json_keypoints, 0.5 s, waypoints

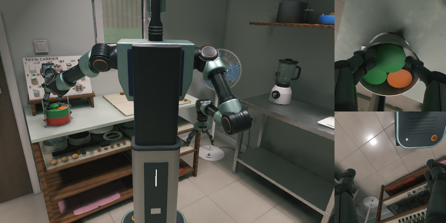R 162 -267 794, 0 0 -100, 0 100 0, 126, tips 0 -75 146, 12 74 147, -12 74 147. L 470 648 919, -1 2 -100, 83 -56 -3, 52, tips 0 36 145, 12 -33 146, -12 -34 147. Base. Camera -985 35 1465, 92 -8 -38, -8 -100 3
{"right": {"points": [161.8, -266.9, 914.0, 161.6, -340.0, 794.0, 161.5, -193.9, 794.0], "thumb": [0.0, -74.9, 145.6], "index": [11.5, 73.7, 146.7], "middle": [-11.5, 73.7, 146.7]}, "left": {"points": [471.7, 645.2, 1038.5, 499.8, 628.1, 917.6, 440.1, 668.3, 919.4], "thumb": [0.0, 35.5, 145.3], "index": [11.5, -33.4, 146.5], "middle": [-11.5, -33.7, 146.5]}, "base": [0.0, 0.0, 0.000]}

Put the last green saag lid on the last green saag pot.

{"right": {"points": [162.0, -267.2, 913.8, 161.9, -340.3, 793.8, 161.8, -194.2, 793.8], "index": [11.5, 73.6, 146.8], "middle": [-11.5, 73.6, 146.8]}, "left": {"points": [471.9, 645.6, 1030.9, 494.0, 632.6, 910.2, 446.4, 664.5, 911.7], "thumb": [0.0, 22.3, 142.5], "index": [11.5, -23.3, 144.5], "middle": [-11.5, -23.4, 144.5]}, "base": [0.1, -0.1, 0.000]}
